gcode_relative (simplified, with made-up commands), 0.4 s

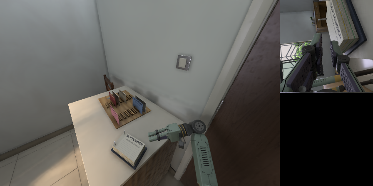R 564 15 91, -31 93 -21, 2 -21 -98, 14. Base. Camera 245 18 552, 85 17 -50, 20 -98 0

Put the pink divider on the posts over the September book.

G91 G1 X11.1 Y29.6 Z11.0 A-7.4 B-14.1 C-0.5 S14.0
